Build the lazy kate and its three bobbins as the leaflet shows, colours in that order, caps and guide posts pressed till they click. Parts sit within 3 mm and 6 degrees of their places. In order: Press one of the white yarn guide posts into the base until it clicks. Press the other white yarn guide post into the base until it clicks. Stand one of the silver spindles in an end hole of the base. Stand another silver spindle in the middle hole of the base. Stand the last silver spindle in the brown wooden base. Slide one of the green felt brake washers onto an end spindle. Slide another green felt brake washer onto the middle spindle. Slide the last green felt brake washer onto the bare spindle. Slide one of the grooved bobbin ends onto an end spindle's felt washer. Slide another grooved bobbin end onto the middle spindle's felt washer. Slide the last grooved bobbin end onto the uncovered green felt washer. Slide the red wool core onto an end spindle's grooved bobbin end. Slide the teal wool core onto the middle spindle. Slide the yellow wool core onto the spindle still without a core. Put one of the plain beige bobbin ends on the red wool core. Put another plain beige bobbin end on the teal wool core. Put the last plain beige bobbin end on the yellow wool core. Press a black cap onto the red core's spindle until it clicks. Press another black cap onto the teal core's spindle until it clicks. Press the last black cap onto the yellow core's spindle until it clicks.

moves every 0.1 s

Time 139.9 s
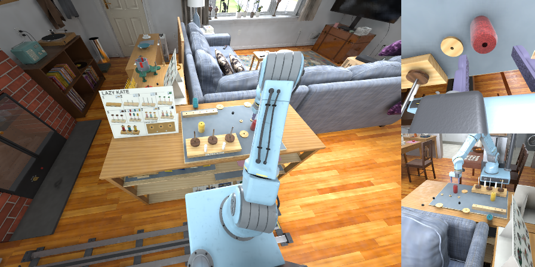C551 R584650398500600499599500515059e556547342 E490552

hold
hold
hold
R499504500
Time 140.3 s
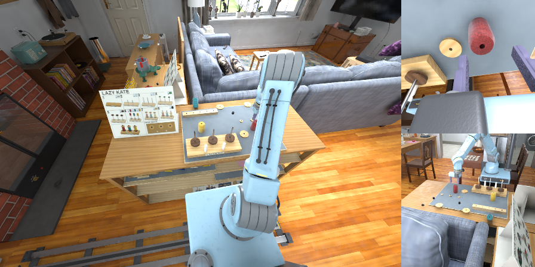C551 R584650398500600500599500515059e556547342 E490552

R499509501
R499517501
R500523501
R500523500
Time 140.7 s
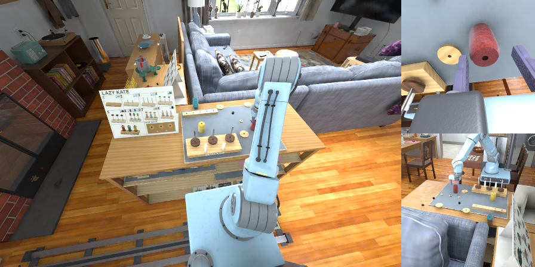C551 R584658398500600500599500515059e557550345 E490552

R500520500
R500515500
R500510500
R501505500
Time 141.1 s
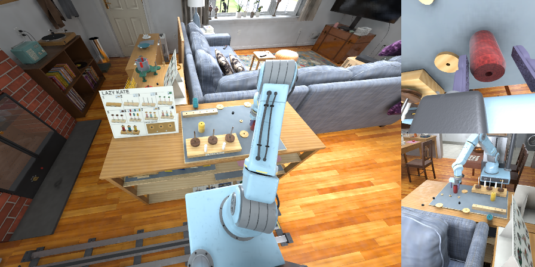C551 R584664398500600500599500515059e558554348 E490552

R502502500
hold
hold
R500499500501500500475
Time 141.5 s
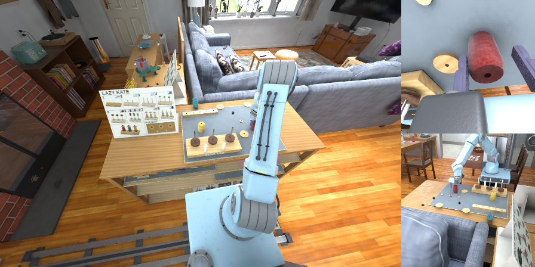C551 R584664398500600500599500515059e559554348 E490552

hold
hold
hold
hold
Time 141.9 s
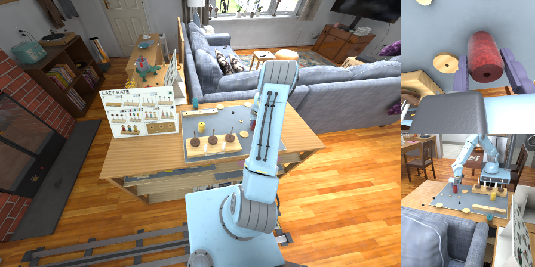C551 R584664398500600501599500515043e559554348 E490552

hold
hold
R500495500
R498489499
R491480497
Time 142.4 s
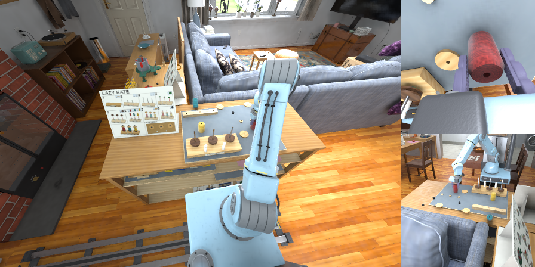C551 R583661398500600501599500515043e558553347 E490552

R481474494
R470472490
R460473487499500500500
R455474486
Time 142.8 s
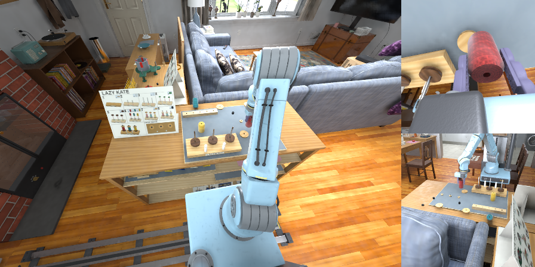C551 R569649394500600500599499515043e549543340 E490552

R454476486
R454478485
R452479485
R452480485
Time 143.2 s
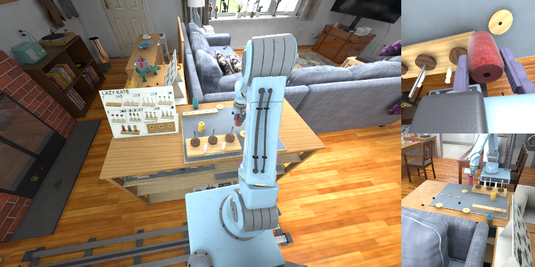C551 R549639387501600500599499515043e538534329 E490552

R452481485
R453482484
R453482484
R452483485
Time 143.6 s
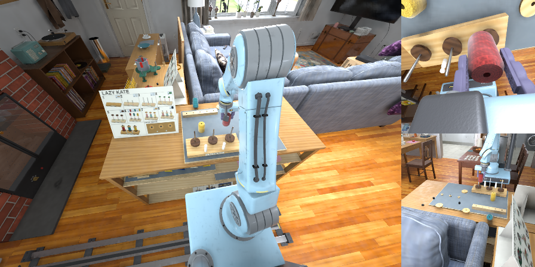C551 R528631380501600500599499515043e529528319 E490552

R450483485
R451484484e481493480
R451485484e482495481
R450487485
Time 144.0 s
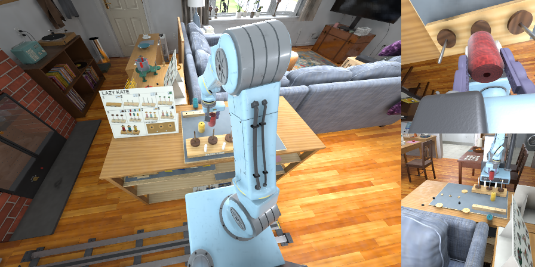C551 R507625373501600500599499515043e521525310 E490552

R451488485
R456491486
R463494488
R473497492
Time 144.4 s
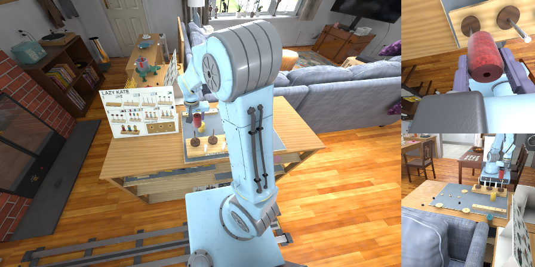C551 R489621367501600500599499515043e515524305 E490552

R483500495
R492501498
R498500499
hold
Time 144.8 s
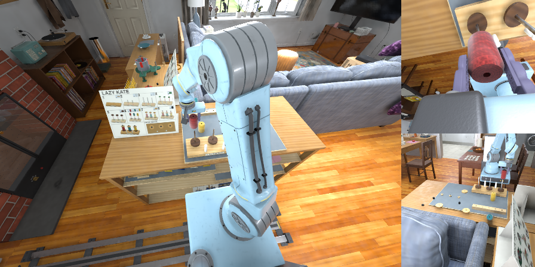C551 R486621366500600500599500515043e514524305 E490552

hold
R501501496
R502503492
R502506490
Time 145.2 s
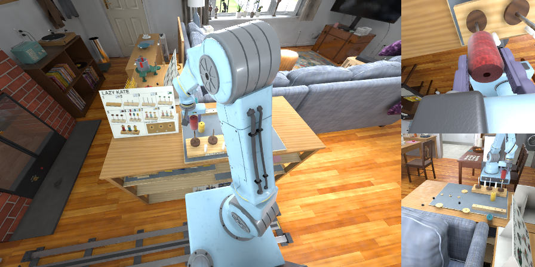C551 R486622364500600500599500515043e514524304 E490552

R502509490
R501509494
R500509498
R500511500
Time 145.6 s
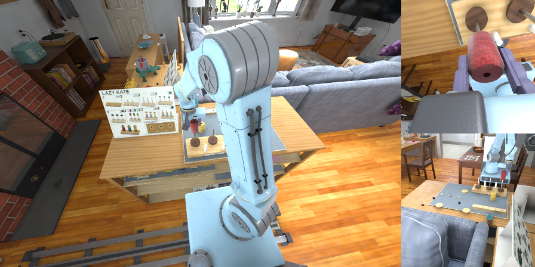C551 R486626362500600500599500515043e514524304 E490552

R500514500
R500521500
R500529501
R500534500
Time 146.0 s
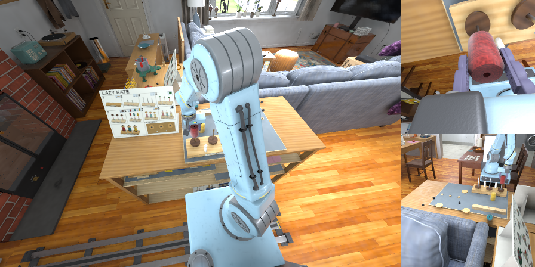C551 R486637362500600500599500515043e510527309 E490552

R501535500
R500529500
R500522500
R500515500
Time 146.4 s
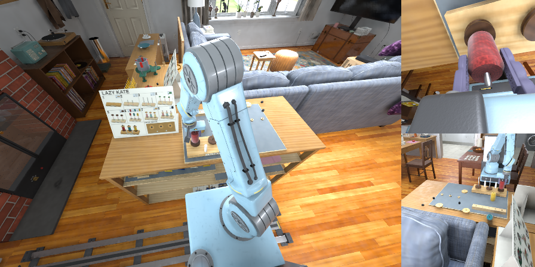C551 R487649362500600500599500515043e506532316 E490552

R500509500
hold
hold
R500501500
hold
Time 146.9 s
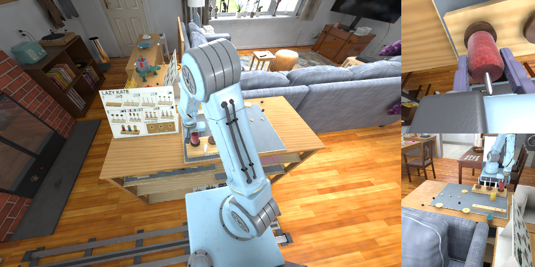C551 R486650362500600500599500515043e505533317 E490552

R500501500500500500514
R500501500500500500511
hold
hold
R500499500
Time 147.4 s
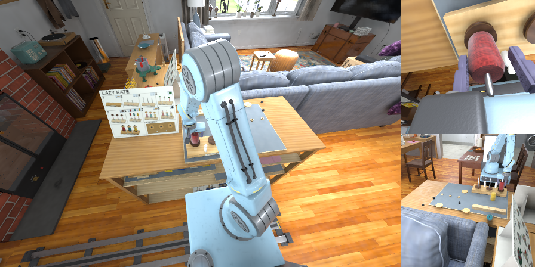C551 R486650362500600500599500515054e505533317 E490552

R499495500
R499489500
R499481500
R499475501
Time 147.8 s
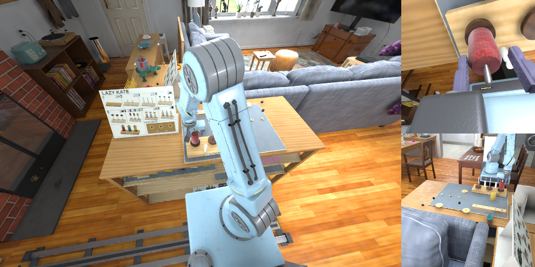C551 R486646362500600500599500515054e507531314 E490552

R500479511
R501488523501500500505
R501496538503500501500
R500500547505499503500
